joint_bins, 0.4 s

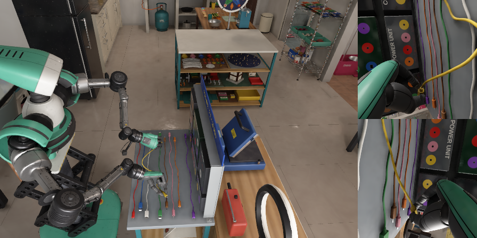R joints 77 50 -102 111 4 -67 37, 551 -206 847, 47 -61 -64, 79 61 0, 1, tips 15 35 125, 16 59 126, 7 45 63, -10 42 56, -22 42 51. L joints 88 31 -113 110 12 -82 48, 527 107 860, 46 62 -63, -81 59 0, 2, tips 15 -34 124, 16 -58 126, 6 -45 63, -10 -43 56, -22 -42 51. Torso joints 261. Base. Camera 569 -889 1840, 5 78 -62, 100 -5 2

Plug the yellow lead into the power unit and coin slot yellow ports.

143 140 117 118 128 198 104 0 128 131 126 128 125 126 128 128 128 128 128 128 128 128 128 137 126 123 126 121 177 105 0 128 125 126 128 131 127 128 128 128 128 128 128 128 128 128 128 128 128 128
